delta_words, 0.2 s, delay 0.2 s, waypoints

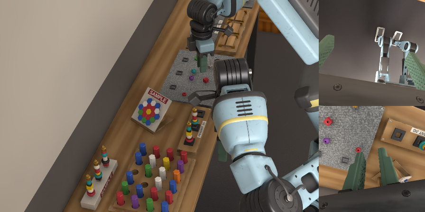R 86 1058 1399, 0 100 -1, 24 -1 -97, 21. L 124 947 944, 0 100 0, 30 0 95, 110. Base. Camera 2040, -3 66 75, 100 5 0

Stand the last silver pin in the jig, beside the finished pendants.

R right 13 down 5 away 59 ccw 41 L away 1 B500500500
